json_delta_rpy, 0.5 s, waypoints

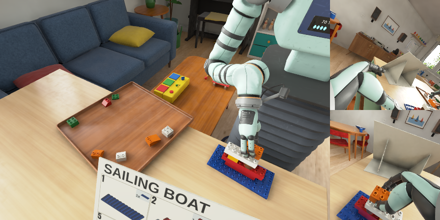R 385 -77 123, 3 44 -90, 100 -6 0, 26, tips 12 21 104, 17 59 105, 3 59 105. L 362 279 152, 10 -98 -16, -99 -11 5, 81, tips 13 10 103, 18 -89 104, 3 -89 105. Base. Camera 754 -138 549, -61 -38 -70, -53 85 0

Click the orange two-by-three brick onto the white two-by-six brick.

{"right": {"position": {"x": 1.1, "y": 4.7, "z": -14.0}, "rotation": {"roll": 0.2, "pitch": -0.1, "yaw": 0.0}, "grip": 0.13, "thumb": {"thumb_x": 2.0, "thumb_y": 27.8, "thumb_z": -10.9}, "index": {"index_x": -0.1, "index_y": -19.4, "index_z": -6.1}, "middle": {"middle_x": 0.4, "middle_y": -10.3, "middle_z": -3.4}}, "left": {"position": {"x": 0.0, "y": -0.1, "z": -0.1}, "rotation": {"roll": 0.1, "pitch": -0.1, "yaw": 0.0}}, "base": {"forward": 0.0, "left": -0.1, "turn_left": 0.0}}
